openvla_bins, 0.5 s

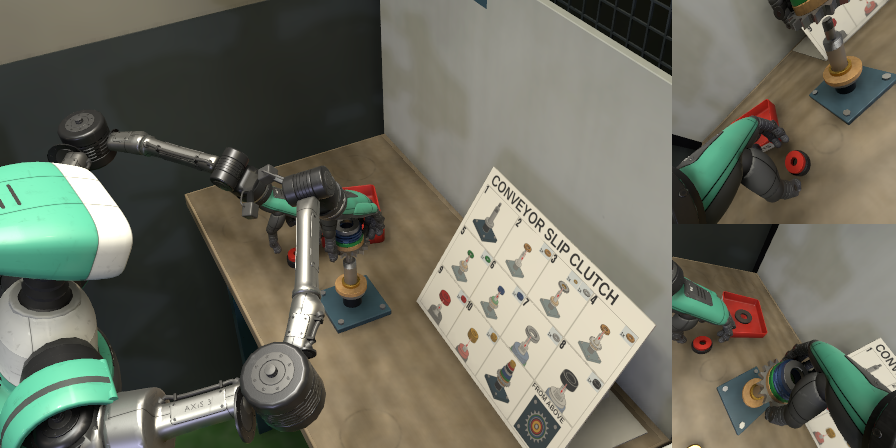R 20 30 1468, 7 77 64, 58 -55 60, 70, tips 15 5 124, 21 90 125, 4 90 126, -13 82 121, -28 86 109. L -80 40 1652, 5 78 63, -97 19 -15, 58, tips 15 -11 124, 24 -83 125, 6 -83 125, -10 -40 66, -21 -39 59. Base. Camera 1117, -6 -77 -63

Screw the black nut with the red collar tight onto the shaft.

129 145 141 128 128 128 145 128 128 128 128 128 128 128 128 128 128 128 128 128 128 128 129 139 136 128 128 128 118 128 124 128 127 131 128 128 131 128 128 128 128 128 128 128 128 128 128
